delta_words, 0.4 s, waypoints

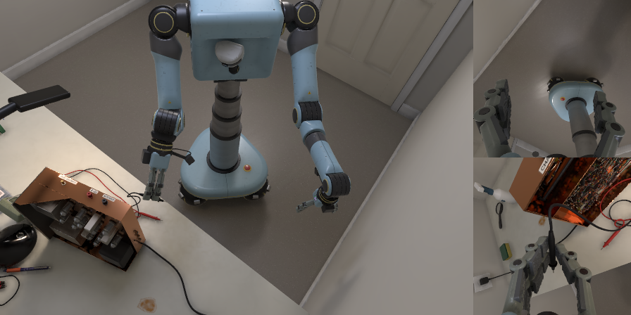R -193 933 474, -21 72 -66, -34 58 74, 9. L 358 1112 535, -2 99 12, -99 0 -13, 104. Camera 1926, 6 83 56, 100 -7 0

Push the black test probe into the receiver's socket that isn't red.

R left 40 up 46 away 13 tipnear 7 ccw 11 tipleft 23 close 9 L right 0
